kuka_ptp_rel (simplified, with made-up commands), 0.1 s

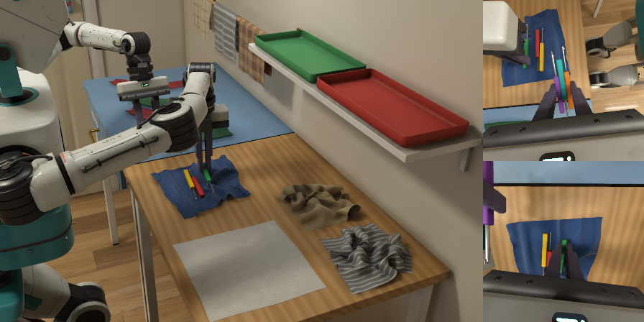R joints 100 -4 -97 61 -78 88 -17, 500 65 812, 0 1 -100, 99 -14 0, 10. L joints 112 58 -98 119 -66 76 -28, 387 156 866, 1 -34 -94, -100 -4 0, 32. Torso joints 198. Base. Camera 96 -1138 1554, 34 80 -50, 92 -39 0

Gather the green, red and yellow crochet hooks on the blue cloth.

R: PTP_REL {A1 0.22, A2 0.19, A3 0.17, A4 0.58, A5 0.08, A6 0.04, A7 -0.02}
R: GRIP(6.2)
L: GRIP(26.2)
